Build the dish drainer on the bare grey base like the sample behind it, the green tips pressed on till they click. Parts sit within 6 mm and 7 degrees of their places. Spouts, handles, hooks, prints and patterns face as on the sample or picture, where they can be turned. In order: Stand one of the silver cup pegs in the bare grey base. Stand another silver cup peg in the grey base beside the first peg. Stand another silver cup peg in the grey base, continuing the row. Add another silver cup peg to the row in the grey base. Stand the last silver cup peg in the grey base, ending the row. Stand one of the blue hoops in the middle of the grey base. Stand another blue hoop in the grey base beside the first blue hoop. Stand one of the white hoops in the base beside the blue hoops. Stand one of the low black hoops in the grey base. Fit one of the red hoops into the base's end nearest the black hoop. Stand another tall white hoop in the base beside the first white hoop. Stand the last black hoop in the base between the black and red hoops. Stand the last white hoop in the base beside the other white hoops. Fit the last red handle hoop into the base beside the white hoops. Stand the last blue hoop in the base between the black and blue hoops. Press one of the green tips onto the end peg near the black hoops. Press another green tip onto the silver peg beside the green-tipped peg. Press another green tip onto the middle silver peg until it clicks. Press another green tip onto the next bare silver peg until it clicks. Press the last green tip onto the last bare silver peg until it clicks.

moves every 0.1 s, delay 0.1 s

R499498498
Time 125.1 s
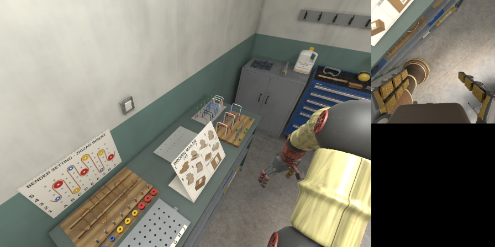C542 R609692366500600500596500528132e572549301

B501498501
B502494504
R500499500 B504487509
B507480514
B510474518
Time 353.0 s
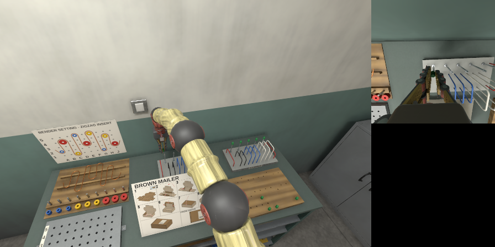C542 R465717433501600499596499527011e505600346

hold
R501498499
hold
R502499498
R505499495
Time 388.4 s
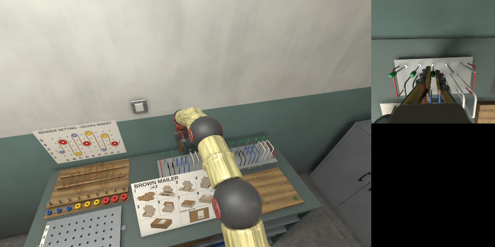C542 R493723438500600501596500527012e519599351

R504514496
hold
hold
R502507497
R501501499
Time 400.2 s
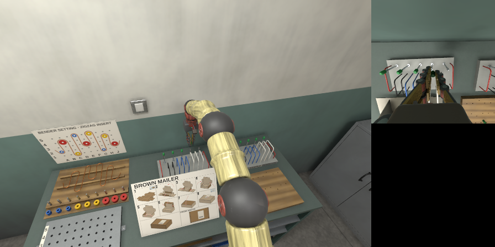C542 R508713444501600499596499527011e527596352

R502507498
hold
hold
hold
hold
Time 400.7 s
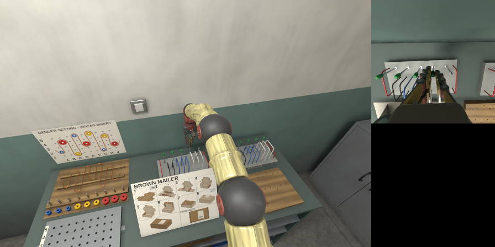C542 R507717445500600500596500527011e526599353

hold
R502498499
hold
R502498499
hold
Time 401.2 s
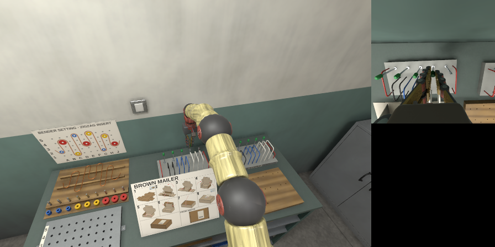C542 R507718445500600500596500527011e526599353

hold
hold
R501499495
R502501491
R502501490
R502501492
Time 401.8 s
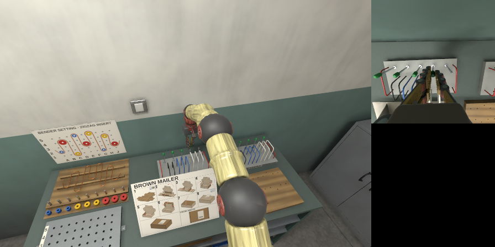C542 R508719443500600500596500527011e526598352

R501500496
R501502496
R501504497
R501504498
R501504498
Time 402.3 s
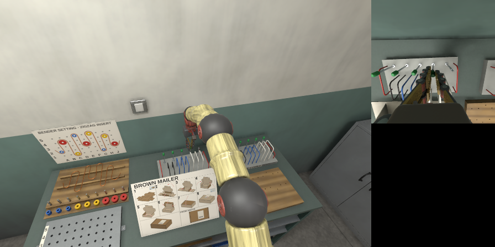C542 R508720441500600500596500527011e526598352

R501504498
R501504498
hold
hold
R501506498
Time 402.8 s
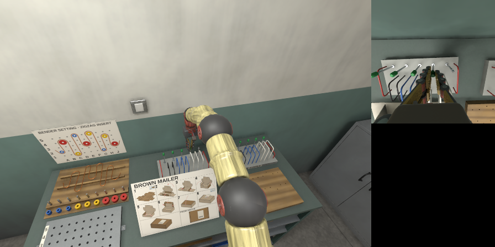C542 R508721442500600500596500527011e526599353

R502509497
R503510497
R503513496
R503516495
R503517495
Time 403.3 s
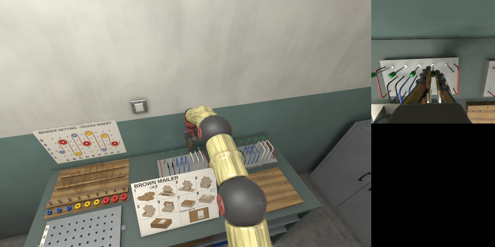C542 R508724443500600501596500527011e526600354

R502515495
R502513495
R502507497
R501501499
R501500499
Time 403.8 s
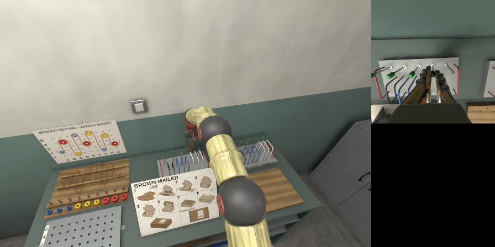C542 R508724443500600500596500527011e526601355

hold
hold
R502498497500500500512
R501497498
hold
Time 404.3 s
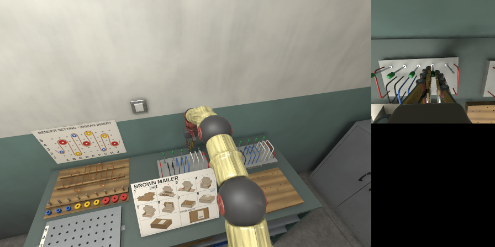C542 R508724442500600500596500527011e527600353

hold
hold
hold
hold
hold
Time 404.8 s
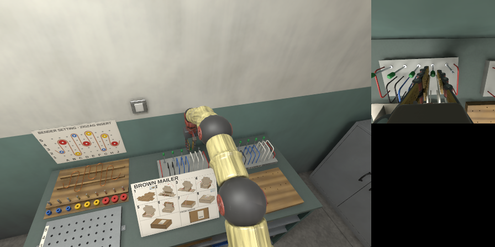C542 R508723442500600500596500527023e527600353

R501488499
R501475499
R503460498
R507454493
R521462484
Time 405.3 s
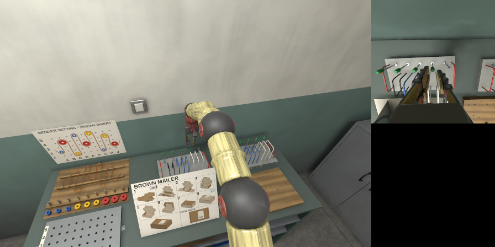C542 R509712441500600500596500527023e527594350

R535478473
R543496467
R545505467
R544511466
R543512467
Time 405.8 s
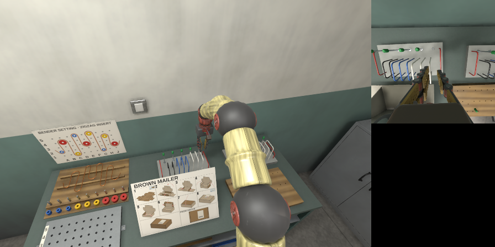C542 R529706427500600500596500527023e536578342

R543512466
R543511466
R543511466
R543512466
R543512466
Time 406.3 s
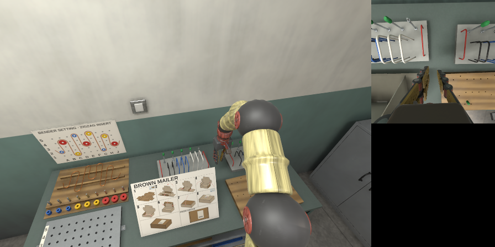C542 R552714410500600500596500527023e548572335

R543511466
R542512466
R542512466
R542512466
R542511466
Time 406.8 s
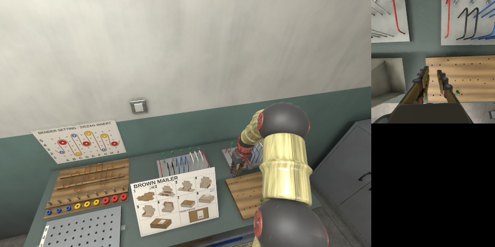C542 R576721393500600500596500527023e561570330

R542512466
R542511467
R542513467
R540513467
R534514471
